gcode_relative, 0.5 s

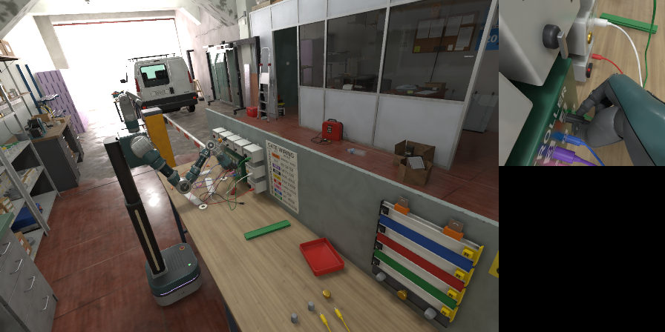R 584 -255 1032, 56 15 -82, -4 -98 -21, 1, tips 14 36 124, 16 60 126, 7 45 63, -10 43 55, -22 42 51. Base. Camera -6 -1667 1763, 40 81 -44, 86 -49 -11

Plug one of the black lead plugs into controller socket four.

G91 G1 X-2.0 Y0.0 Z7.8 A0.0 B0.0 C0.0 S5.8
M100 (thumb) -5.3 -17.8 4.9
M100 (index) -3.2 20.5 6.4
M100 (base) 0.2 0.0 0.1
